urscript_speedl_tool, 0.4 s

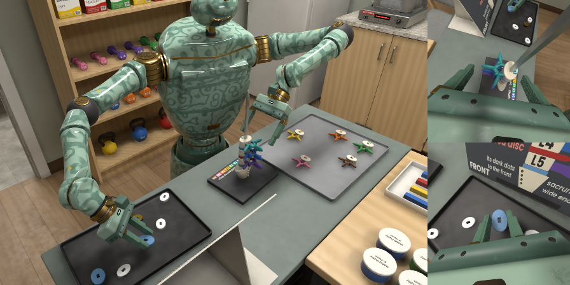R -188 695 539, 68 73 -6, -8 -1 -100, 33. L 133 562 828, -48 73 -49, -71 1 71, 102. Base. Camera 1503, -1 58 81, 100 1 0

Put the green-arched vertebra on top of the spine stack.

speedl(in_tool([0.203, -0.137, -0.043, 0.29, 0.01, -0.29]), a=5) # right
rq_move(202) # right
speedl(in_tool([-0.106, -0.060, -0.166, -0.18, 0.16, 0.17]), a=5) # left
rq_move(112) # left
set_base([0.000, 0.000, 0.000])
